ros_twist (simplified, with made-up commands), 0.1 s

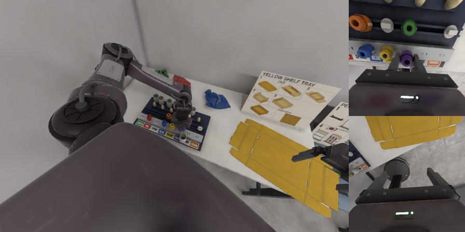R 452 -239 1140, 0 0 -100, 0 -100 0, 110. L 376 255 878, 0 0 -100, 36 -93 0, 37. Base. Head 44 57. Camera 106 49 1541, 39 38 -84, 69 -72 0

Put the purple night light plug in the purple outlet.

right_twist: {linear: {x: 0.000, y: 0.000, z: 0.000}, angular: {x: 0.00, y: 0.00, z: 0.00}}
right_gripper: {position: 0.110}
left_twist: {linear: {x: 0.000, y: 0.000, z: 0.000}, angular: {x: 0.00, y: 0.00, z: 0.00}}
left_gripper: {position: 0.000}
cmd_vel: {linear: {x: 0.000, y: 0.000}, angular: {z: 0.00}}
head: {pan: 0.00, tilt: 0.00}
